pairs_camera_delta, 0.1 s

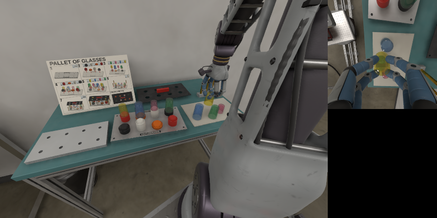R 226 -71 575, 1 77 64, -34 -60 72, 13, tips 19 -14 145, 18 15 145, -18 13 145, -18 -15 145. Base. Camera 467, 0 -77 -64

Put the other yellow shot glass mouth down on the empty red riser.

position x=-50 y=+7 z=-12 rotation rx=-0.5 ry=+1.2 rz=+1.7 grip=-13 thumb thumb_x=-2 thumb_y=+13 thumb_z=-6 index index_x=+1 index_y=-23 index_z=-11 middle middle_x=+1 middle_y=-21 middle_z=-11 ring ring_x=+1 ring_y=+22 ring_z=-11
